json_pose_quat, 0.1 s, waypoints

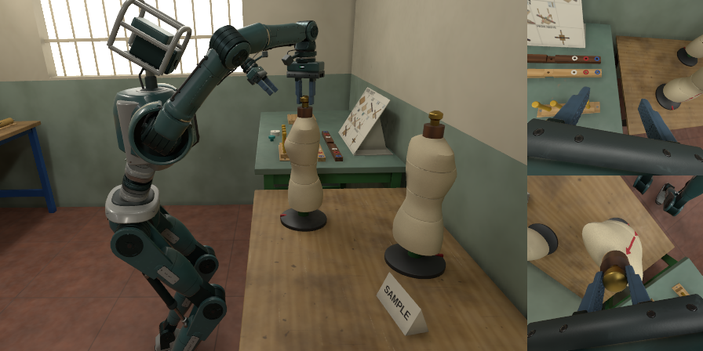R 509 -145 439, 1 0 -100, -69 73 -1, 33. L 516 288 409, 61 -36 -71, -50 -87 1, 76. Base. Camera 92 -1274 651, 22 90 -37, 97 -24 -2
{"right": {"position": [0.509, -0.145, 0.439], "rotation": [0.006, -0.369, 0.929, -0.004], "gripper": 0.033}, "left": {"position": [0.516, 0.288, 0.409], "rotation": [0.103, 0.893, -0.238, 0.369], "gripper": 0.076}, "base": [0.000, 0.000, 0.000]}

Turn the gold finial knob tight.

{"right": {"position": [0.508, -0.144, 0.439], "rotation": [0.007, -0.371, 0.929, -0.008], "gripper": 0.043}, "left": {"position": [0.516, 0.289, 0.410], "rotation": [0.103, 0.892, -0.244, 0.365]}}
